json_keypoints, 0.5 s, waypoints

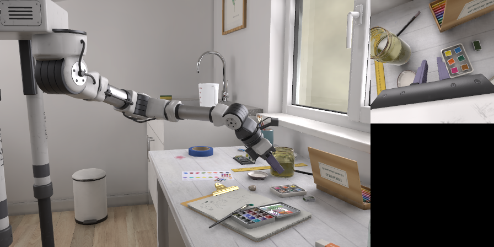R 869 115 62, 64 4 -77, 7 -100 0, 24. Base. Camera 482 -921 367, 9 99 -15, 100 -9 -1
{"arm": {"points": [792.5, 109.9, 154.0, 867.5, 137.2, 61.8, 870.4, 93.1, 61.7]}, "base": [0.0, 0.0, 0.000]}

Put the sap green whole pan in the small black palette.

{"arm": {"points": [808.8, -25.5, 150.3, 884.2, 0.6, 57.9, 886.4, -43.5, 57.8]}, "base": [-0.1, 0.0, 0.000]}
